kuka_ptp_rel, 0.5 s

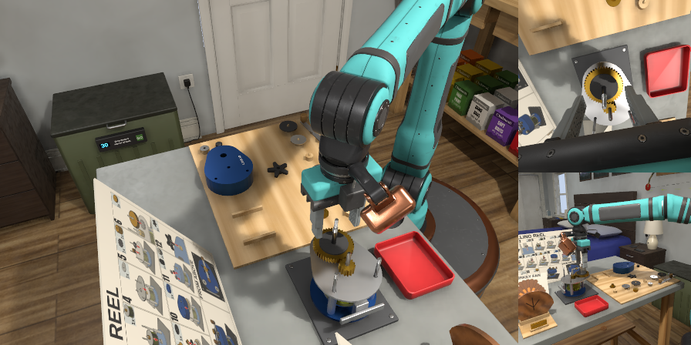R joints -37 -4 100 1 85 -53, 504 332 1003, -1 1 -100, -100 0 1, 58. Camera 750 708 1510, -22 -71 -66, -94 33 -4

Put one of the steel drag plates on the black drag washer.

PTP_REL {A1 5.86, A2 -10.44, A3 8.65, A4 -0.61, A5 1.58, A6 -5.88}
GRIP(65.8)
